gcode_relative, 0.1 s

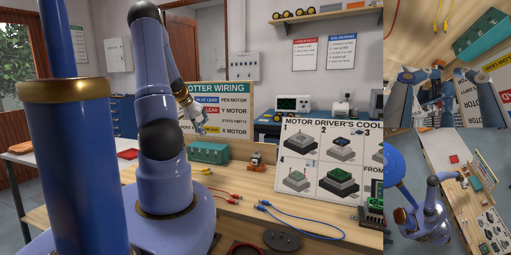R 537 131 214, 46 -28 -84, 88 24 41, 28, tips 0 -22 140, 20 12 147, 18 -10 95. Base. Camera -386 -362 485, 83 51 -24, 51 -86 -6

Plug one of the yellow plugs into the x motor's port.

G91 G1 X-0.3 Y0.4 Z-5.8 A0.0 B0.0 C0.0 S27.5
